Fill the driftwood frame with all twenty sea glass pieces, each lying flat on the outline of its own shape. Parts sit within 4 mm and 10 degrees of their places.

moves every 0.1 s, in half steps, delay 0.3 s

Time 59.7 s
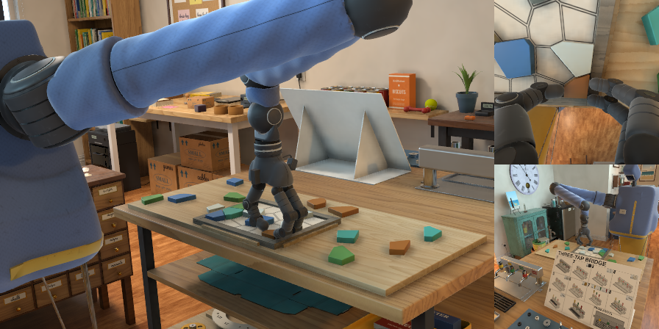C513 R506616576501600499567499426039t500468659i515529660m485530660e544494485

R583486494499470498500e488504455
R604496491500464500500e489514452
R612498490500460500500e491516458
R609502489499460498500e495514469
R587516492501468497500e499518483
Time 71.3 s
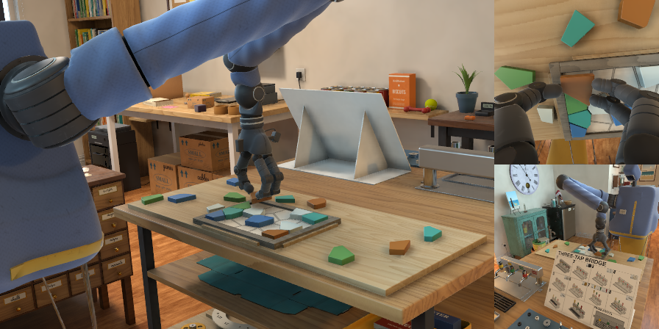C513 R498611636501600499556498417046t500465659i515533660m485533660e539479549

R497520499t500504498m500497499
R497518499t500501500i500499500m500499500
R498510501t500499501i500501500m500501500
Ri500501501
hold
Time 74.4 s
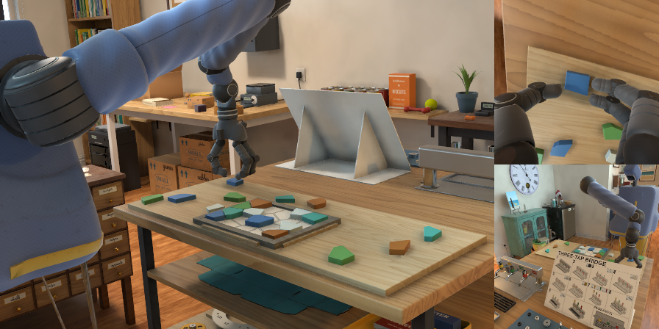C513 R480615703502600499581498441046t500465658i515533660m485533660e509485609

Rt500500499i500499499m500498499
Rt500502498i500497498m500497498
Rt500504497i500496498m500496498
hold
R498496501t500505498m500495499
R498494501
R497490499
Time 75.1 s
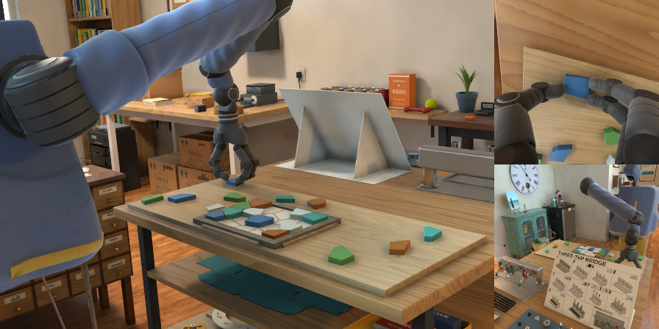C513 R480618703502600499581498441037t500469659i515528660m485529660e509486610

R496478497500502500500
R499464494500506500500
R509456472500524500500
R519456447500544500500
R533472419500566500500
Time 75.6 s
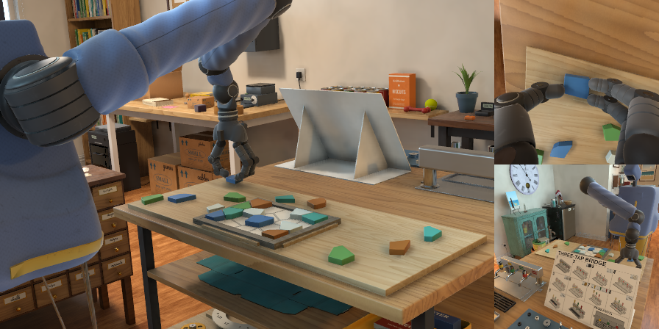C513 R480614703502600499580498440037t500469659i515528660m485529661e509485609

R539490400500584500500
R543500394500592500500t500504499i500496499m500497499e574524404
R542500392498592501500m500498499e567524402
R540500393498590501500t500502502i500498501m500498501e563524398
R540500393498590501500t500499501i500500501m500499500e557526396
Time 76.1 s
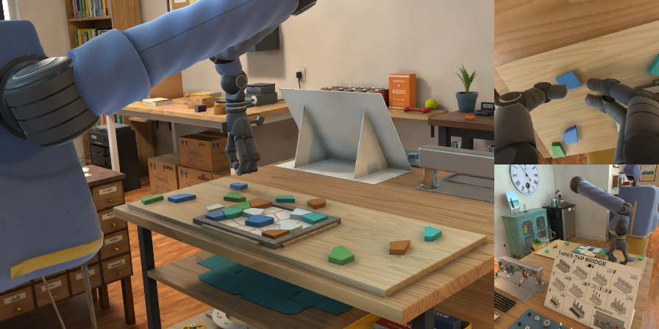C513 R488607683501600499533499406029t500474657i515525659m485525659e522484592

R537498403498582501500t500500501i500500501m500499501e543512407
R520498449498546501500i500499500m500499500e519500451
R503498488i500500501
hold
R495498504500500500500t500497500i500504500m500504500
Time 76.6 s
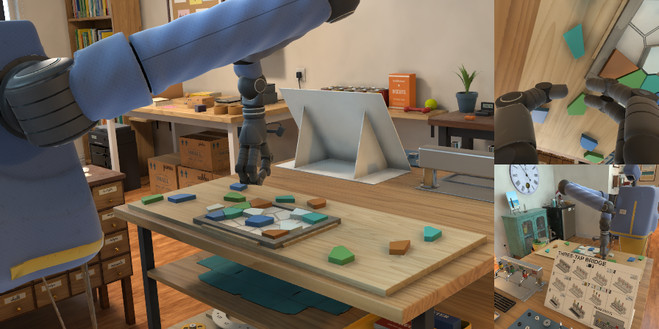C513 R499607655500600500455500411026t500475658i515523660m485523660e539488563

R488498521500508500500t500493501i500507500m500507501e484478523
R478500543497514499500e469470556
R464500574497520499500t500496500m500504500e465494580
R455504594500524500500m500502500e465516589
R452506600500526500500e461522591
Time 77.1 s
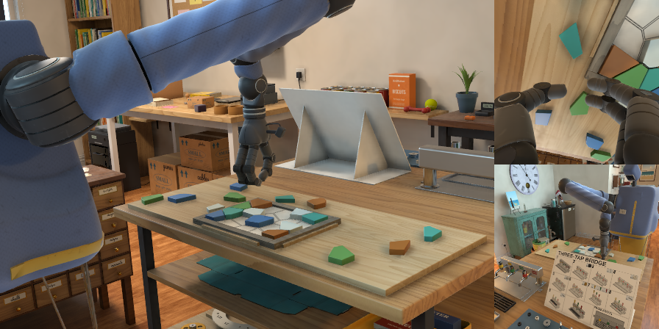C513 R498608658499600499450499413034t500471659i515527660m485527660e538486563

R453508597502526499500
R460518580502520499500
R470526558502514499500
R483520530502508499500
R493506510
